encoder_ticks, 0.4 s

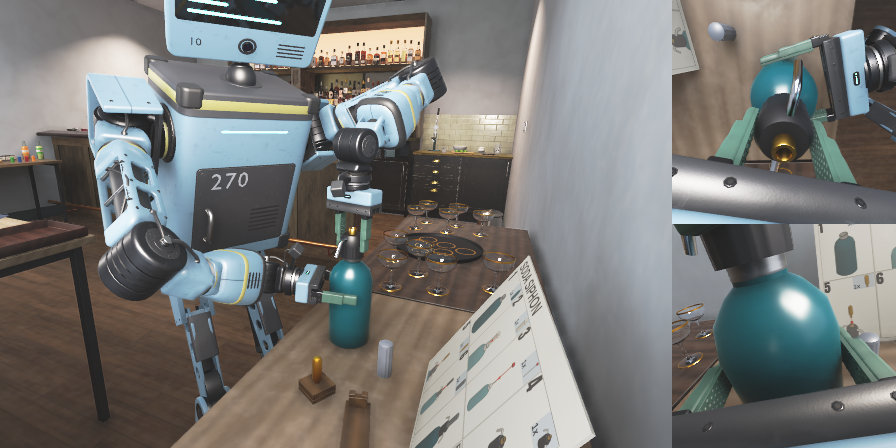R joints 79 13 -122 109 -47 -73 111, 383 98 125, 75 65 -7, 66 -76 -1, 94. L joints 138 24 -122 121 -76 61 7, 378 94 234, 0 1 -100, -98 -19 0, 51. Torso joints 456. Base. Camera 918 -438 480, -72 64 -26, 66 75 2
2947,2197,661,3291,1512,1222,3309,94,3619,2316,658,3423,1179,2743,2132,51,456,0,0,2048

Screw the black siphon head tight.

2948,2197,660,3291,1511,1222,3308,84,3576,2338,703,3422,1154,2786,1567,41,456,0,0,2048
